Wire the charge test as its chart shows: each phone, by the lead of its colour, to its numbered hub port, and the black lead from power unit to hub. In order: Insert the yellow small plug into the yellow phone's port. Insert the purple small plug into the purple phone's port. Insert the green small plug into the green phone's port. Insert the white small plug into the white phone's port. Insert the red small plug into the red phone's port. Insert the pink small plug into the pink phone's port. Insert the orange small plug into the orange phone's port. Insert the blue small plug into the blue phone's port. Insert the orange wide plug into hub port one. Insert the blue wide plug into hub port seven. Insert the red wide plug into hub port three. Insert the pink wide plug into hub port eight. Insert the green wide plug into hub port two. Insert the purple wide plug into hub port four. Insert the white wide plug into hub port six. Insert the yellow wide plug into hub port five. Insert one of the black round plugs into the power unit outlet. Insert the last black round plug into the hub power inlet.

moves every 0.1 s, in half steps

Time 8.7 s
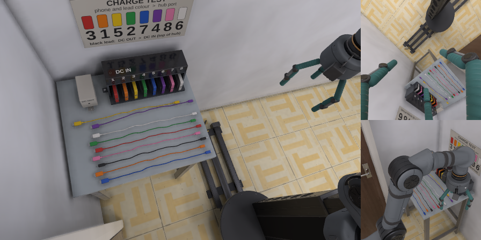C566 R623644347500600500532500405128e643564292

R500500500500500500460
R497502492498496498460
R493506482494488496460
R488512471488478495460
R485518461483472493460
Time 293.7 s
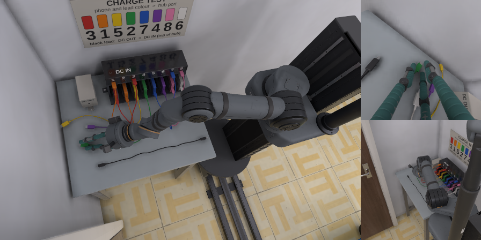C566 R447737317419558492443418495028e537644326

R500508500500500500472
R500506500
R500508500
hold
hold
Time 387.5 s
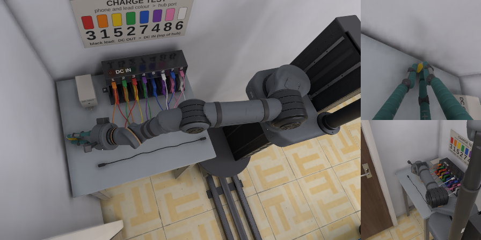C566 R433737321418556509444417505019e537656322

hold
hold
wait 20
R506480494500504498500
R515456485500508498500
R530430476500514500500
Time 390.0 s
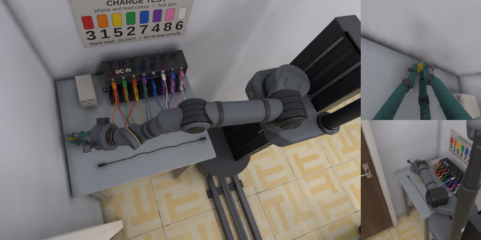C566 R434733320419557511443418507019e538651320

R548422475500522500500
R569428477502526498500
R585444482502528498500
R595460488502528500500
R603470489502528500500
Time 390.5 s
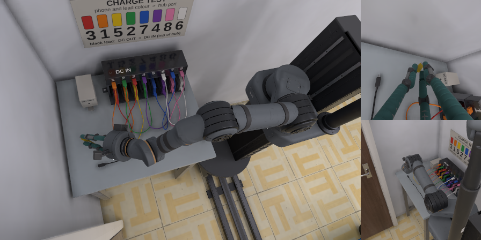C566 R453717315422557527446418519019e548631307

R606478493502528498500
R606480495502528498500
R604480499502528500500
R605480505502530500500
R602482523502530498500
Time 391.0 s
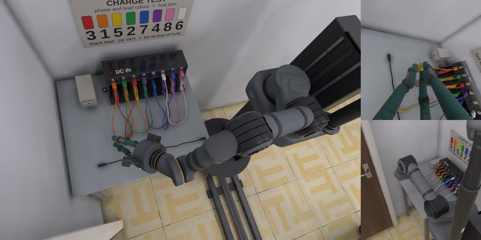C566 R482711314431557544452418532019e564621297

R593482544502528498500
R579482569502528500500
R564484586502530500500
R550486595502530500500
R541488599502528498500
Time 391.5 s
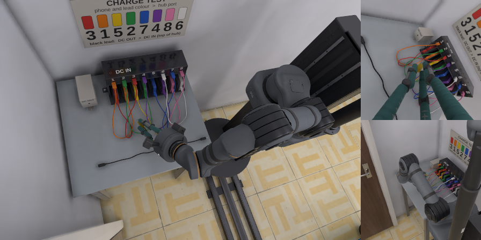C566 R501707332444558560461418543019e569613300

R537490604500528498500
R535490604500528500500e491492547
R533492602502528500500
R529496600502526500500
R517506601500526500500
